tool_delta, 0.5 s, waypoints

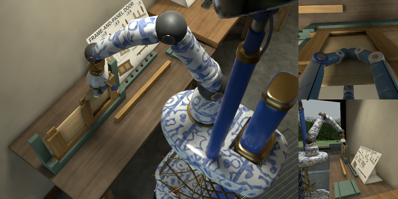R -211 1027 749, -8 100 4, -92 -6 -39, 8, tips 0 -7 146, 6 2 143, -19 12 147. Base. Camera 1242, 0 82 57, 100 0 0

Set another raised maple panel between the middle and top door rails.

R502498531500500500492t500511493i490496493m517486490 B500500500
